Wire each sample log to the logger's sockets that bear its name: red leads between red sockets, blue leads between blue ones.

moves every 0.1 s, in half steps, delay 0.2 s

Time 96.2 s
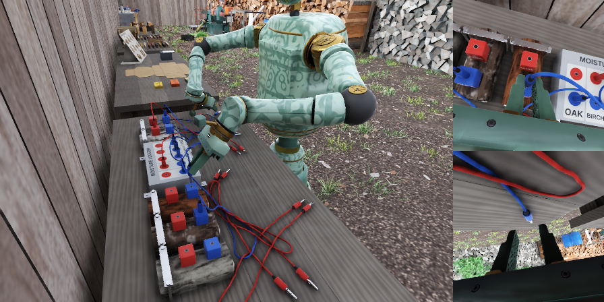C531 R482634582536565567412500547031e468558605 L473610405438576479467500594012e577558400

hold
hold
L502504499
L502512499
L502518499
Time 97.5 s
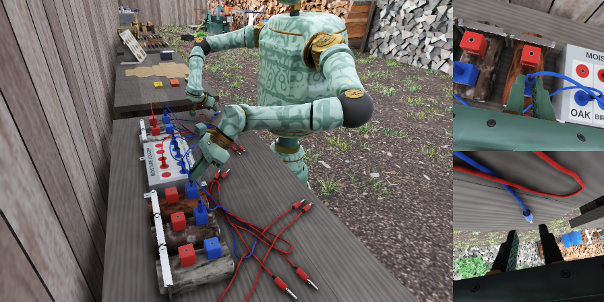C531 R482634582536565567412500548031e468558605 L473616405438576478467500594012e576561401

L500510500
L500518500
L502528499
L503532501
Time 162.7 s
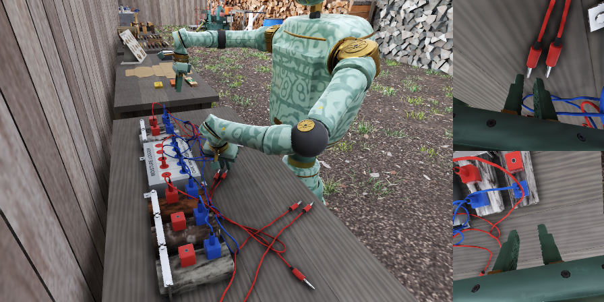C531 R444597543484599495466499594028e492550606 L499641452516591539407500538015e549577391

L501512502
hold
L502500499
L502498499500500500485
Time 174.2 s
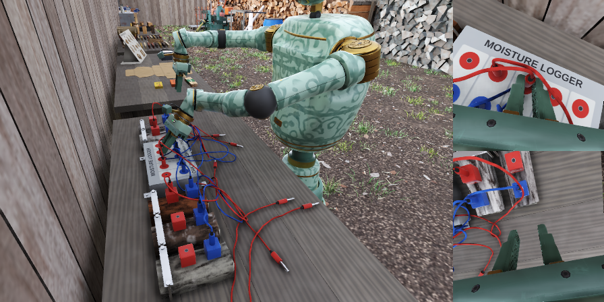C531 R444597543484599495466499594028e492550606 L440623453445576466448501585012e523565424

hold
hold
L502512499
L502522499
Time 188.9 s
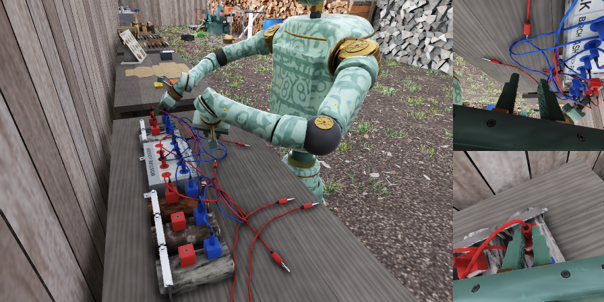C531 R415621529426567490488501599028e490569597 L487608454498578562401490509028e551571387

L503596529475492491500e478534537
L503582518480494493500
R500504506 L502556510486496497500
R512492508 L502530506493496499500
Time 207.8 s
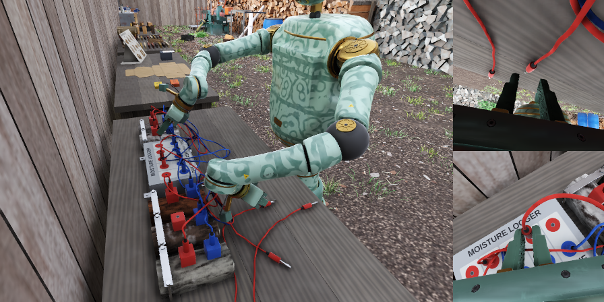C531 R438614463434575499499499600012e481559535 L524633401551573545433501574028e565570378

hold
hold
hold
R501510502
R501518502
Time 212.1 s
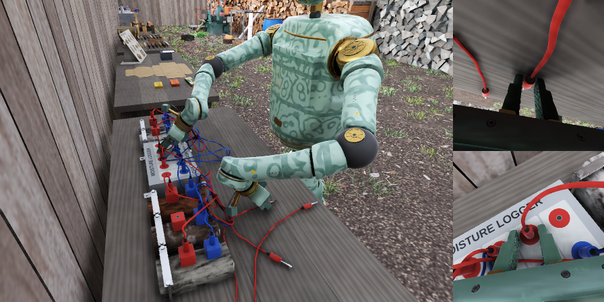C531 R438629464434575499498500600028e484567533 L530643407548581534442500582012e571575378

hold
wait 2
R513484501e493488505 L508490508
R530466500e489480511 L518482518
R548446502e488474513 L538478539
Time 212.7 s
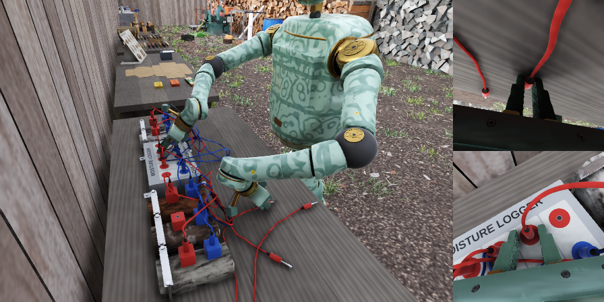C531 R438628464434575499498500600028e484566534 L530643407548581534442500582012e572575378

R558432504499500498500e486470519 L553478556
R553428524499496492500e479464539 L561480564
R540434549500492485500 L554482558
R519446577502490480500 L521478526
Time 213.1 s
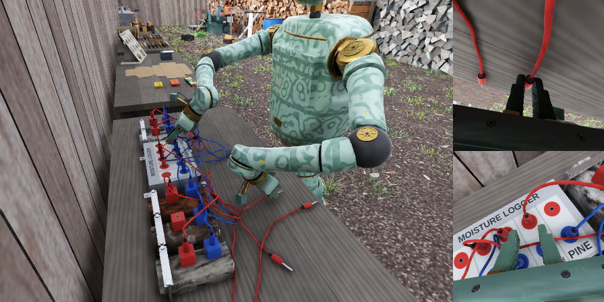C531 R449615466436576497496500600028e481560539 L540639417548581533442500582012e579572375

R505460595503488477500 L486474486
R495470604502488480500 L459466458500500500500
R493474604503490481500 L452458451
R493476609504492483500 L461438464498500505500
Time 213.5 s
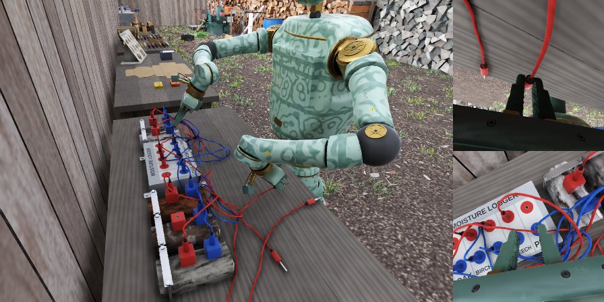C531 R451606484447585493488500599028e477554560 L539633417548581534442500582012e579570374

R491478610504492483500 L474418478493500509500
R489480610504490483500 L473406481486502519500
R488482613504490483500 L463404478481502527500
R487482611504492483500 L449410471477502533500
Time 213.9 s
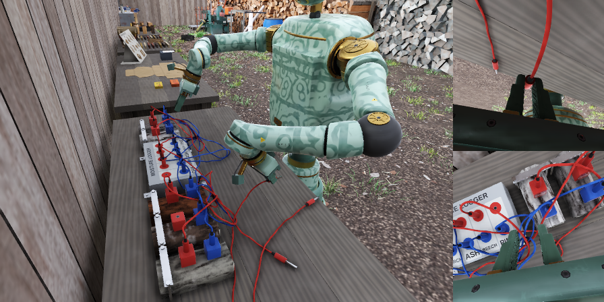C531 R449601506458590492481500598028e480551583 L532617411541586529443500582012e577561371

R487484609503492481500 L435418464476502536500
R487486609506488478500 L423428456474502537500
R487486605506488478500 L416438453473502539500
R489488584507488480500 L406448450473502539500e476498505
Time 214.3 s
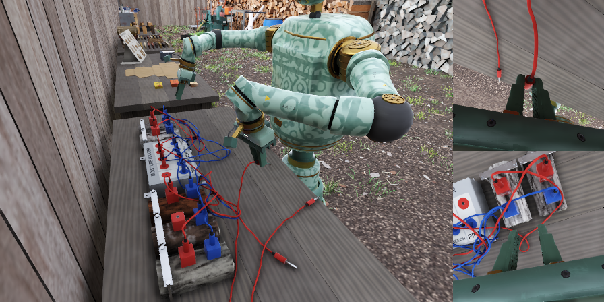C531 R446598529471595492474500596028e488548602 L519600403518598513444500583012e576552370

R490492560506490482500 L399458449474502541500
R494498533504494490500 L396474448474504541500
L393484440471504545500
L397500439470502547500
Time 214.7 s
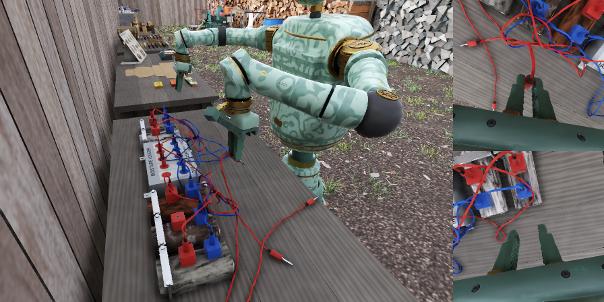C531 R444596543483598494467500594028e492546607 L499591392490599494445500584012e571552371

L399514440469502550500
L409532447469504550500
L419548456469504550500
L440566464474504543500
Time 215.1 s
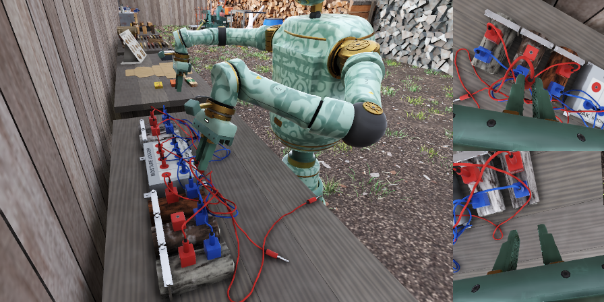C531 R444596543483598494467500594028e492546607 L478593380458587474446500584012e568561374

L457578474479504533500
L475570487489502520500
L490550496
L499528498498500501500
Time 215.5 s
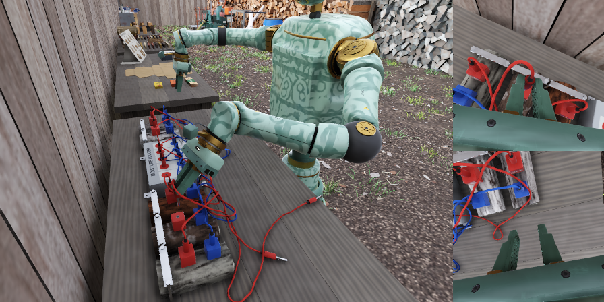C531 R444596543483598494467500594028e492546607 L467606374439570463448499585012e571572377

hold
hold
L501502502
hold
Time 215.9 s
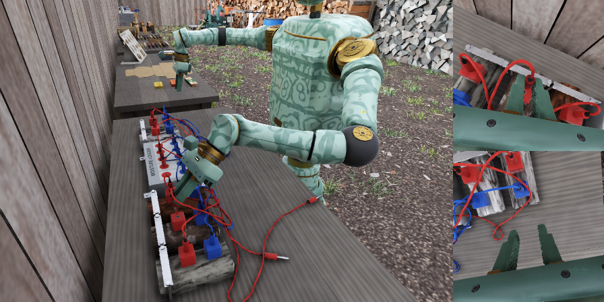C531 R444596543483598494467500594028e492546607 L467610373439570463448500585012e571573377

hold
hold
L503506501
L503512501
L501518502
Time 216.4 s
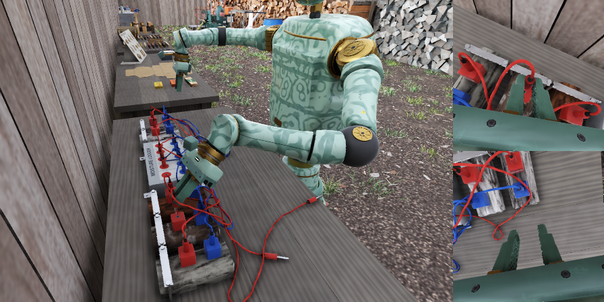C531 R444596543483598494467500594028e492546607 L467610373439570463448500585012e571574377

L501520502
L501520502
L500518500
L502510499
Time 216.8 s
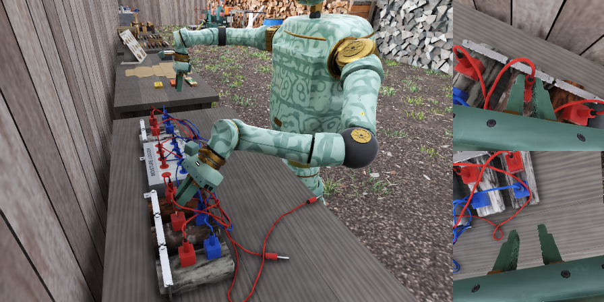C531 R444596543483598494467500594028e492546607 L467615374439570463448500585012e571575378

L502508499
hold
hold
L500514500
L500524500
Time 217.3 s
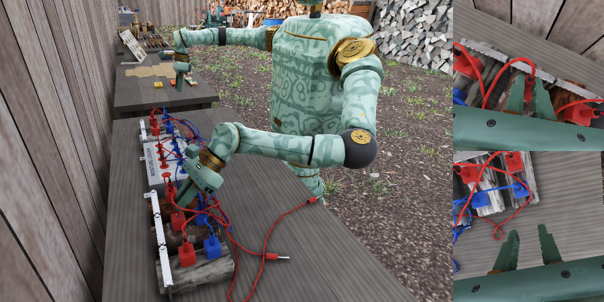C531 R444596543483598494467500594028e492546607 L467615374438569462448500585012e572576378

L502532499
L502538499
L502544499
L500542500
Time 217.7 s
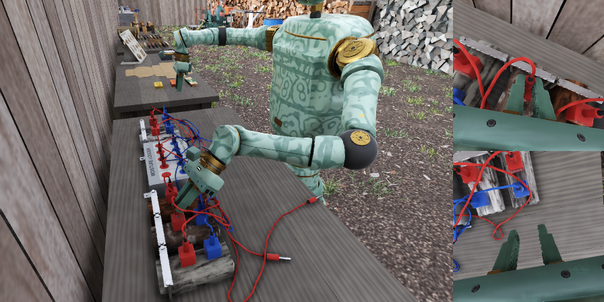C531 R445596543483598494467500594028e492546607 L467618374437568462448500585012e572577379

L500534500
hold
hold
L500520500
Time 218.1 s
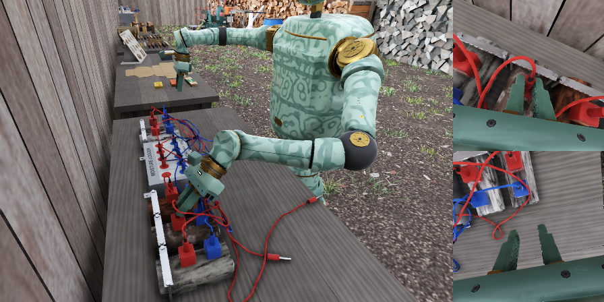C531 R445596543483598494467500594028e492546607 L467620374437568462448499585012e572578379

L500508500502500495516
L500506500
hold
hold
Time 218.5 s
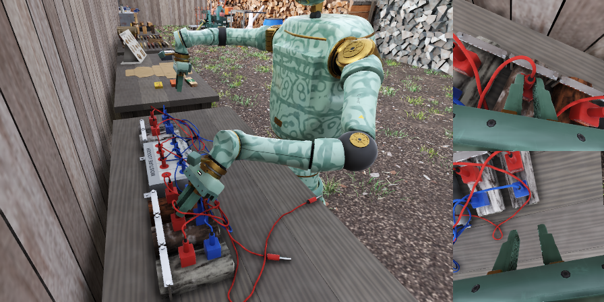C531 R444596543483598494467500594028e492546607 L467621374438569463449500586028e572578379

L504496500
L513486505
L526470515
L544450527
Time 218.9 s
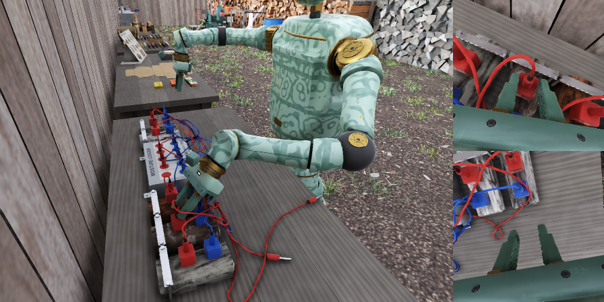C531 R444596543483598494467500594028e492546607 L468620374439570463448500585028e573578379

L558436535502500499500
L565438536508500488500
L568450535515500474500e517454478
L574470532524500460500
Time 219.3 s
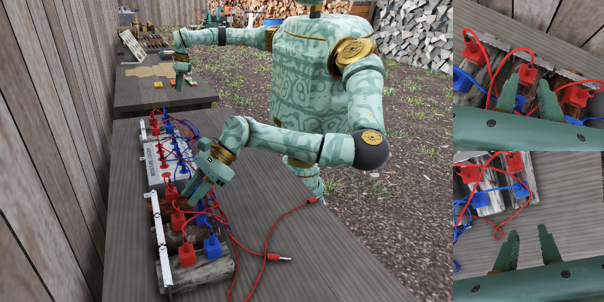C531 R444596543483598494467500594028e492546607 L478610380439571464448500585028e579572375

L584488530530502451500
L596504534531502448500
L608512537531502448500
L616520539529502449500
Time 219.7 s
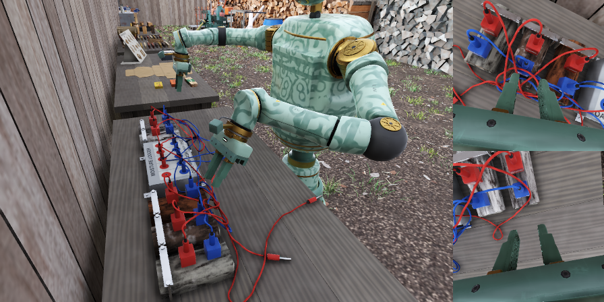C531 R444596543483598494467500594028e492546607 L494605387462590478449500586028e582564371

L616524539530502451500
L618530540528500452500
L617534538528500452500
L615538537528500452500
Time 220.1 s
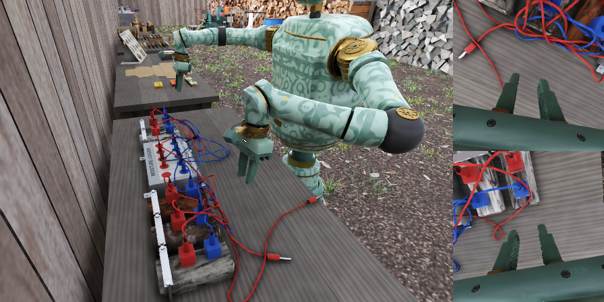C531 R444596543483598494467500594028e492546607 L518609395495600498450500587028e588559369

L612542536528502452500
L608546536529502449500
L601550534529502449500
L588554529530502447500
